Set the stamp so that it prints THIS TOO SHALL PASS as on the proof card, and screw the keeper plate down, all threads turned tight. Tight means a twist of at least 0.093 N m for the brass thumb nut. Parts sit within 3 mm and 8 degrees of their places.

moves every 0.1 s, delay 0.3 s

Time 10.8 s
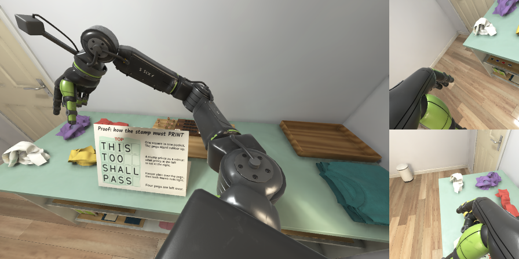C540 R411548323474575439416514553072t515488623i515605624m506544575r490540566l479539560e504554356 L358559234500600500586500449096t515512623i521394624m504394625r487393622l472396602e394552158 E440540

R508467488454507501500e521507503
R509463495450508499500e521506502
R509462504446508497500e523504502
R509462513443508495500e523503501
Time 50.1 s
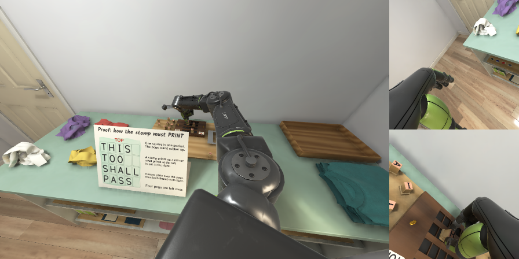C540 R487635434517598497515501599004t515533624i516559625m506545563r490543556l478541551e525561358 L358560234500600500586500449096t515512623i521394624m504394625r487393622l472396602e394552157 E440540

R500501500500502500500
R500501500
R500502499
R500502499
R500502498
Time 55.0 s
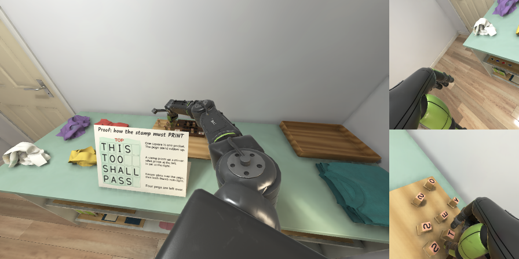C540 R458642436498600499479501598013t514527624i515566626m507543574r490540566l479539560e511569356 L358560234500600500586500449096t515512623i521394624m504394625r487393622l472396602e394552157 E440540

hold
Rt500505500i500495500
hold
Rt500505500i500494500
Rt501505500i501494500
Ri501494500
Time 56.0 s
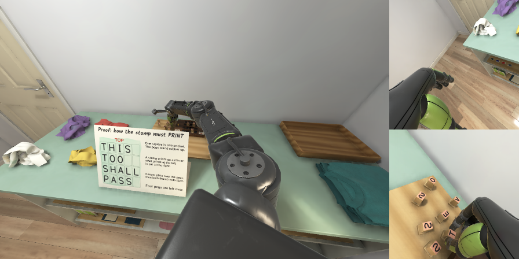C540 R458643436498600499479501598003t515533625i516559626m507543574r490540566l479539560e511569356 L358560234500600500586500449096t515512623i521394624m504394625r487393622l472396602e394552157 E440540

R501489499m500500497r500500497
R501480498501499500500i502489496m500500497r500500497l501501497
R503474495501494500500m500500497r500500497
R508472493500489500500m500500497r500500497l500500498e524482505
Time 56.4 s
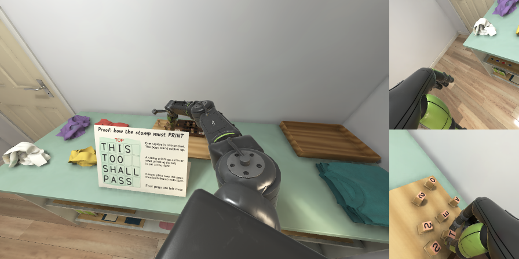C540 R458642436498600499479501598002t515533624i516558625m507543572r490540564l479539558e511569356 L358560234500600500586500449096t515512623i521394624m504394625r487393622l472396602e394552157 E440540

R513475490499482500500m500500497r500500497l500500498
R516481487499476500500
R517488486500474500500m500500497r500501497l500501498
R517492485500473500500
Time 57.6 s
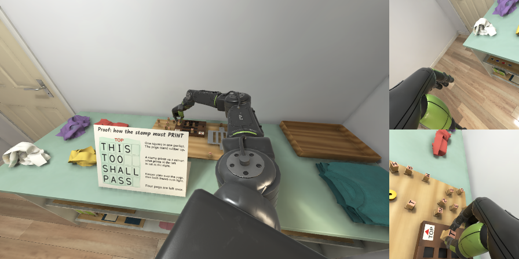C540 R475627422499600500409499541002t515534624i516558625m507545563r490542556l478541551e542562356 L358560234500600500586500449096t515512623i521394624m504394625r487393622l472396602e394552158 E440540

R505514495500492500500
R502512498
R500506498
hold
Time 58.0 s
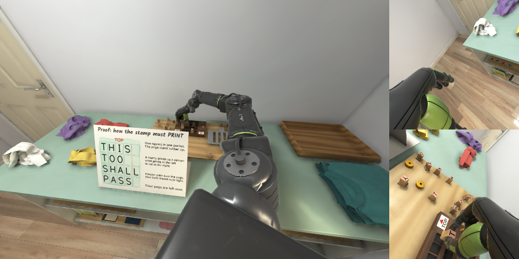C540 R480630419498600499401498517002t515534624i516558625m507545563r490543556l478542551e541564356 L358560234500600500586500449096t515512623i521394624m504394625r487393622l472396602e394552158 E440540

hold
hold
R501499499500501499500
R500500500500503499500
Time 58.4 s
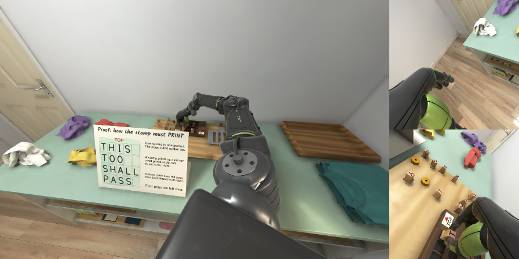C540 R480634418498600499401498515002t515534624i516558625m507545563r490543556l478542551e540565356 L358560234500600500586500449096t515512623i521394624m504394625r487393622l472396602e394552158 E440540

R498501500500505500500
R499502499
R500503499
R500503499
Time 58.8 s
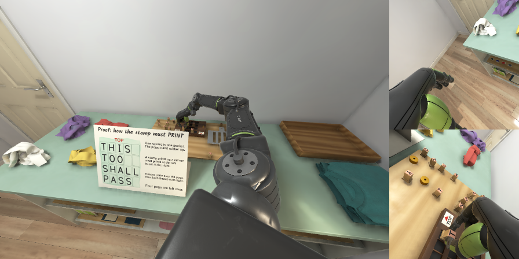C540 R480634419499600499402499519002t515534624i516558625m507545563r490543556l478542551e540565356 L358560234500600500586500449096t515512623i521394624m504394625r487393622l472396602e394552158 E440540

R500503498
R500503498
R500502498
R501501499
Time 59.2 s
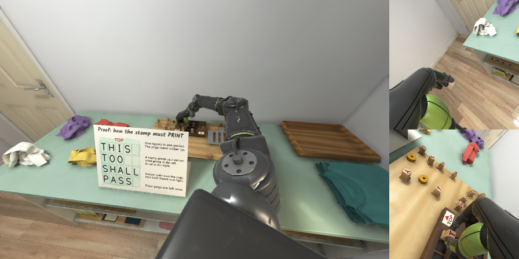C540 R480636419499600499402499520002t515534624i516558625m507545563r490543556l478542551e540566356 L358560234500600500586500449096t515512623i521394624m504394625r487393622l472396602e394552158 E440540

hold
hold
Rt502509498i501492498
Rt500503499i500497499
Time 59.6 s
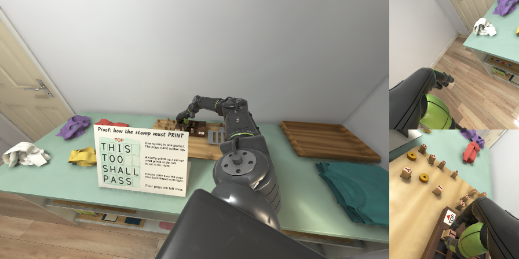C540 R480638419498600499402499520002t515534624i516558625m507545563r490543556l478542551e540567356 L358560234500600500586500449096t515512623i521394624m504394625r487393622l472396602e394552158 E440540

Rt500499500i500501500
Rt500496500i500503500
Rt500495500i500504500
hold
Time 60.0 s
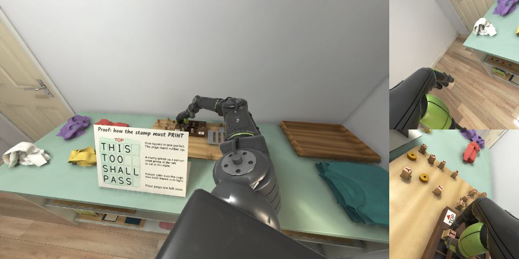C540 R480637419499600499402499520004t515533624i516559626m507545563r490543556l478542551e540567356 L358560234500600500586500449096t515512623i521394624m504394625r487393622l472396602e394552158 E440540

R500498498t500498500i499503500m500499503r500499502l500499501
Ri499502500m500500504r500498506l501497503
Rm500498506r500499504l500498504
R500498499i500501500m499500507r500497504l501499506
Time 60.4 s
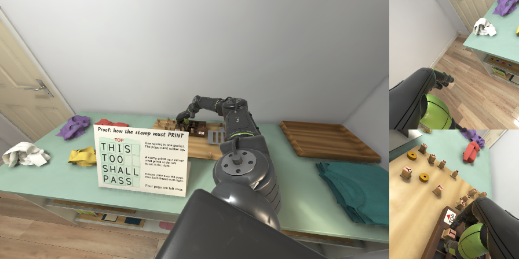C540 R480638419499600499402499520010t515529624i516563626m507545563r490543556l478542551e539567356 L358560234500600500586500449096t515512623i521394624m504394625r487393622l472396602e394552158 E440540

Rr500498504
Rm500501504l501500504
R500496498m500500502
R500489498m500500502r500500502e501492501
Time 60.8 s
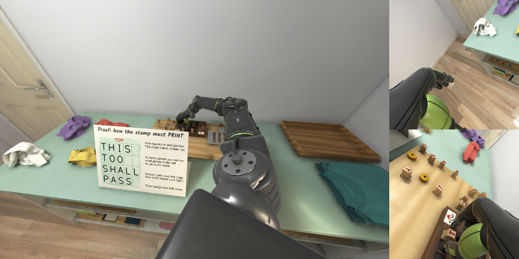C540 R480637419499600499402499520010t515528624i515565626m506543571r490540561l478540556e540567356 L358560234500600500586500449096t515512623i521394624m504394625r487393622l472396602e394552158 E440540

R502482498501501500500
R509480490500504499500r500501501
R516484479499507496500r500501501
R521489473498510492500l500499501
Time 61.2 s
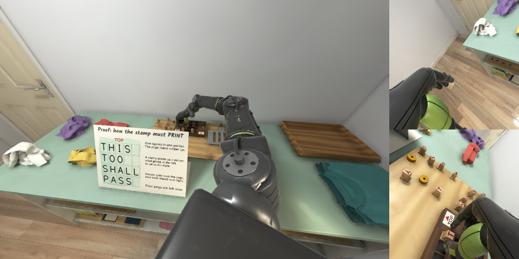C540 R480634419499600499402499520011t515528624i515565626m506543574r490539565l479540559e541564355 L358560234500600500586500449096t515512623i521394624m504394625r487393622l472396602e394552157 E440540

R524495470497512489500
R524498470495512487500
R523498470494512487500
R525498468495513490500
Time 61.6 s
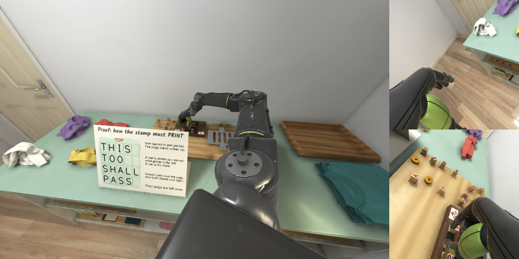C540 R487630409507600497405508531011t515528624i515565626m506544574r490540566l479539560e552559353 L358560234500600500586500449096t515512623i521394624m504394625r487393622l472396602e394552158 E440540

R528499466497513494500
R530499466500513500500
R530498466504513506500
R529498466507513510500e539482464
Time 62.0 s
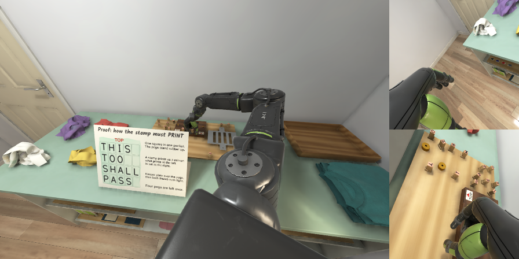C540 R501630393522596486417526549011t515528624i515565626m506544574r490540566l479539560e567553345 L358560234500600500586500449096t515512623i521394624m504394625r487393622l472396602e394552158 E440540

R528499466509512511500e537484460
R526498467509511510500e531487460
R524499469507510509500e529495459
R519505475504509506500
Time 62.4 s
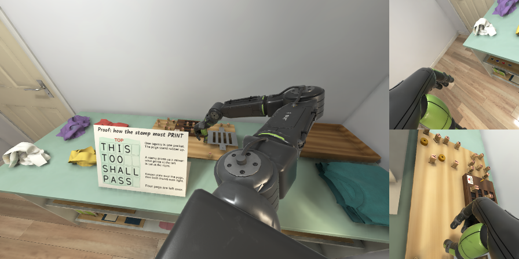C540 R511630381510599491425514565011t515528624i515565626m506544574r490540566l479539560e579547335 L358560234500600500586500449096t515512623i521394624m504394625r487393622l472396602e393552158 E440540

R514510482502507502500
R507513491
R502512498
R500506500500500500500
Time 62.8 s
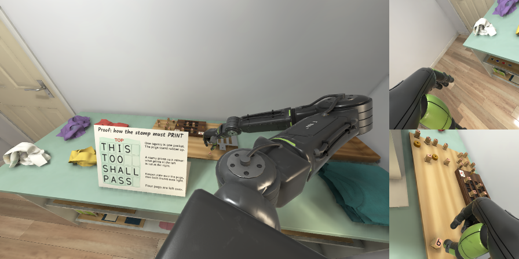C540 R521632369498600500436499576011t515528624i515565626m506544574r490540566l479539560e593547316 L357560235500600500586500449096t515512623i521394624m504394625r487393622l472396602e393552158 E440540

hold
hold
R501499499
R500500499t500498500i500501500
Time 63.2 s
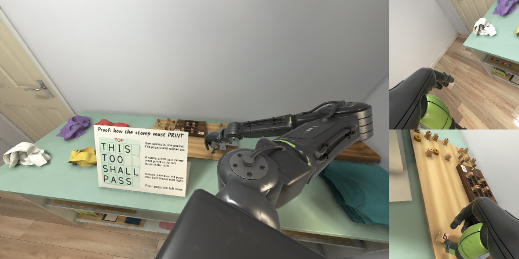C540 R521636368498600500436499577011t515528624i515565626m506544574r490540566l479539560e593549315 L358560235500600500586500449096t515512623i521394624m504394625r487393622l472396602e393552158 E440540

R500503500500499500500
R501507500499499500500t500499500
R501510500
R500511499500499500500
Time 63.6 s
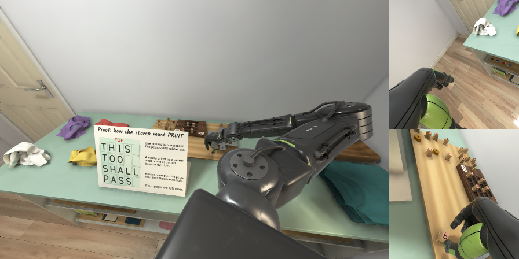C540 R521636368498600500436499577012t515528624i515566626m506544574r490540566l479539560e593549316 L357560235500600500586500449096t515512623i521394624m504394625r487393622l472396602e393552158 E440540

R500509499
R500507499
hold
hold
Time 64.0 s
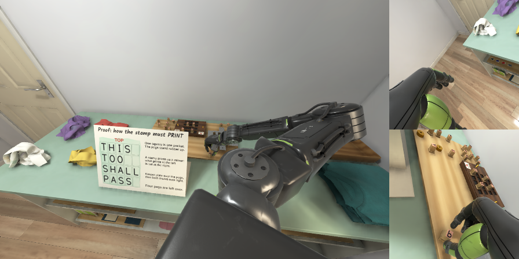C540 R521641369498600499435500576013t515527624i515566626m506544574r490540566l479539560e592551318 L358560235500600500586500449096t515512623i521394624m504394625r487393622l472396602e393552158 E440540

hold
Rt500505500i500494500
hold
Rt500505500i500493500
Rt500504500i501493500
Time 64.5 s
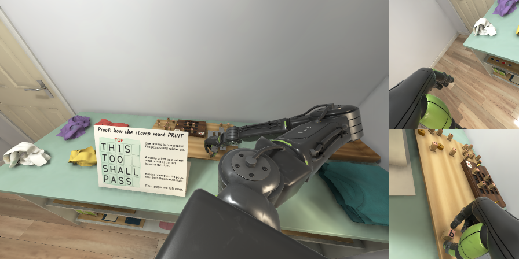C540 R521642369498600499435500576013t515527624i515566626m506544574r490540566l479539560e592552318 L358560235500600500586500449096t515512623i521394624m504394625r487393622l472396602e393552158 E440540

Rt500501500i500497499
Rt501505499i501494498m500500499r500500499l500501499
Rt501510497i501491496m500500497r500500497l501500497
Rt501512496i502489496
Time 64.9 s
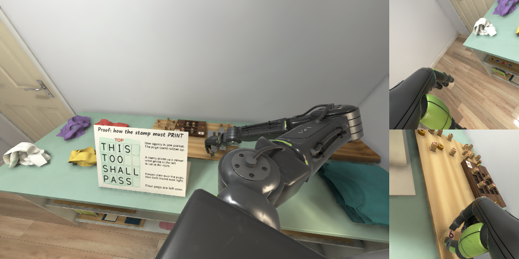C540 R521642369498600499435500576005t515531625i516560627m506544574r490540566l479539560e592552318 L358560235500600500586500449096t515512623i521394624m504394625r487393622l472396602e393552158 E440540

R500495499m500500497r500500497l501501497
R500486499t501512496i502488496m500500497r500500497l501500497
R498477503500501500500m500500497l501500498
R495472508500503500500m500500497r500500497l500500498
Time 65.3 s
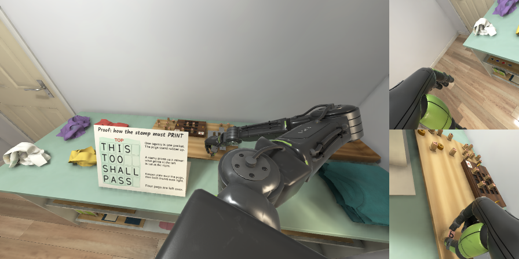C540 R521642368498600499435500576004t515532624i516558625m506544571r490540563l479539557e592552318 L358560235500600500586500449096t515512623i521394624m504394625r487393622l472396602e393552158 E440540

R491473517500506499500
R486479527500510500500m500500497r500501497l500500498e491506515
R481486535500512500500e487512523
R480493539500513500500m500500497r500501498l500501498e480513530
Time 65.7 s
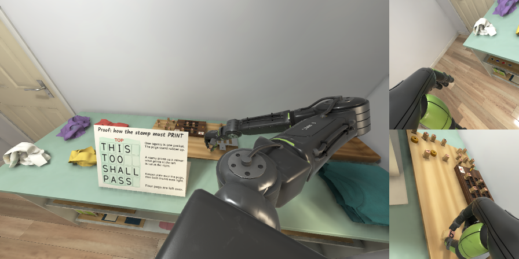C540 R520632371498600499437500578004t515533624i516558625m506544568r490540560l479539554e592547318 L357560235500600500586500449096t515512623i521394624m504394625r487393622l472396602e393552158 E440540

R480497540501513500500e478512530
R480498539501513500500m500501497r499501498
R480498538501513500500
R480499538501513500500r500501499l500501499
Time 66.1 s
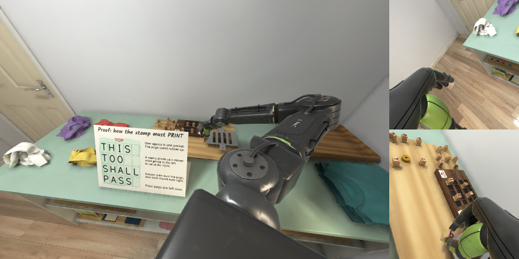C540 R512628387498600498453501588004t515533624i516559625m506544565r490541557l479540552e586550327 L358560235500600500586500449096t515512623i521394624m504394625r487393622l472396602e393552158 E440540

R480499539501513499500
R480498539501514499500
R480498539501514500500
R480498538501513500500
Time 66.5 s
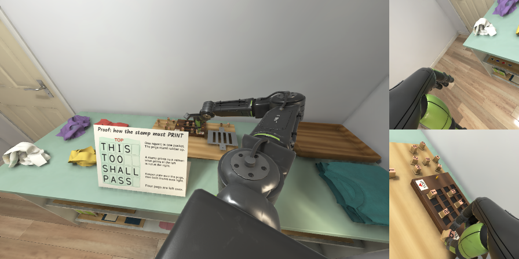C540 R503628405498600498471501596004t515533624i516559625m507545563r490542556l478541551e573554340 L358560235500600500586500449096t515512623i521394624m504394625r487393622l472396602e393552158 E440540

R481499538501513500500
R481499538501513500500
R482499537501513499500e447505516
R482500536501512499500
